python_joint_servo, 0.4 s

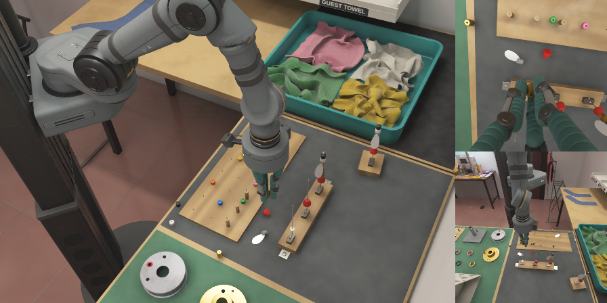R joints 57 -20 47 116 -6 20 -42, 414 -334 946, 0 0 -100, -2 100 0, 12. Torso joints 905. Base. Camera 185 -996 1908, 14 64 -75, 95 -31 -9
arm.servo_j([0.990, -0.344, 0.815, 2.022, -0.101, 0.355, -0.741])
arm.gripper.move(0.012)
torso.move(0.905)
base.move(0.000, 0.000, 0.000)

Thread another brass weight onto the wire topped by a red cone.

arm.servo_j([0.887, -0.325, 0.841, 1.627, -0.203, 0.782, -0.783])
arm.gripper.move(0.007)
